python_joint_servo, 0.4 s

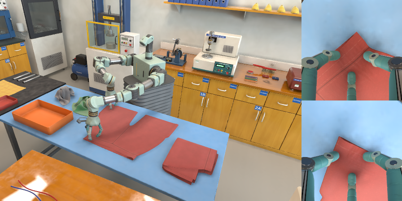R joints 96 3 -101 97 -113 94 124, 429 66 16, 0 0 -100, -50 87 0, 54, tips 0 -37 146, 29 17 146, -29 18 146. L joints 89 25 -93 33 -125 95 -90, 705 368 19, 16 13 -98, 35 -94 -7, 51, tips 0 35 145, 30 -17 147, -27 -16 145. Torso joints 247. Base. Camera 1035 1471 940, -51 -70 -50, -83 56 5
right.servo_j([1.681, 0.060, -1.765, 1.691, -1.979, 1.638, 2.172])
right.gripper.move(0.054)
right.move_thumb(0.000, -0.037, 0.146)
right.move_index(0.029, 0.017, 0.146)
right.move_middle(-0.029, 0.018, 0.146)
left.servo_j([1.553, 0.441, -1.619, 0.580, -2.186, 1.652, -1.564])
left.gripper.move(0.051)
left.move_thumb(0.000, 0.035, 0.145)
left.move_index(0.030, -0.017, 0.147)
left.move_middle(-0.027, -0.016, 0.145)
torso.move(0.247)
base.move(0.000, 0.000, 0.000)

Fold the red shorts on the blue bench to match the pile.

right.servo_j([1.678, 0.058, -1.767, 1.687, -1.979, 1.637, 2.171])
right.gripper.move(0.061)
right.move_thumb(0.000, -0.035, 0.147)
right.move_index(0.035, 0.020, 0.148)
right.move_middle(-0.034, 0.019, 0.147)
left.servo_j([1.548, 0.442, -1.618, 0.579, -2.186, 1.648, -1.563])
left.gripper.move(0.060)
left.move_thumb(0.000, 0.036, 0.146)
left.move_middle(-0.038, -0.021, 0.149)
